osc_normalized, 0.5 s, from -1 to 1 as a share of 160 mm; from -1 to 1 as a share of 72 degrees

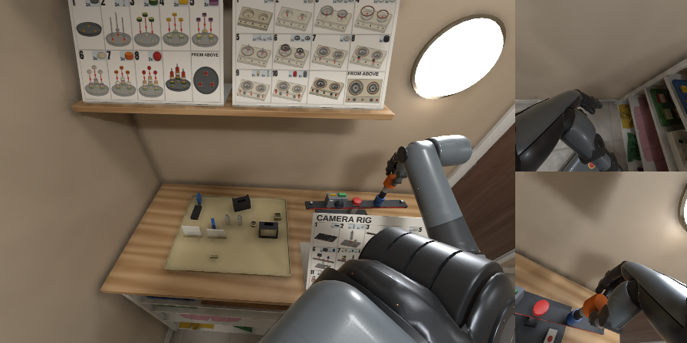R 190 -737 1185, 0 -4 -100, 58 -82 3, 32, tips 17 21 124, 26 69 124, 6 70 125, -13 40 65. L 245 303 726, 26 -76 -60, -49 -64 59, 96, tips 17 13 122, 29 -106 123, 6 -107 125, -18 -107 121. Base. Head -40 42. Camera 114 -54 1656, 57 -48 -67, -64 -77 0

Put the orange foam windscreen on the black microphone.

[-0.001, -0.002, -0.064, 0.000, 0.000, 0.000, 0.37, 0.000, 0.000, 0.000, 0.000, 0.000, 0.000, 0.000, 0.000, 0.000, 0.000, 0.000, 0.000, 0.000, 0.000, 0.000, 0.000, 0.000, 0.000, -1.00, 0.000, 0.000, 0.000, 0.000, 0.000, 0.000, 0.000, 0.000, 0.000, 0.000, 0.000, 0.000, 0.000, 0.000, 0.000, 0.000, 0.000]
